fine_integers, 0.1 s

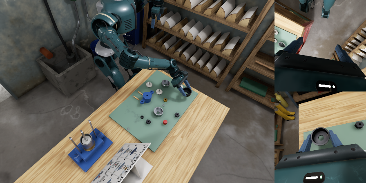R 637 -251 75, 72 -19 -67, -25 -97 0, 58. L 272 97 273, 0 0 -100, 0 100 0, 110. Base. Camera 599 -1000 937, -23 56 -79, 91 41 2
63701,-25145,7523,27562,-3465,12225,5774,27172,9748,27293,3,-31405,7,11000,0,0,0

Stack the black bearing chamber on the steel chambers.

61392,-27588,11678,27551,-3469,12222,4784,27130,9761,27268,0,-31407,0,11000,0,-5,0
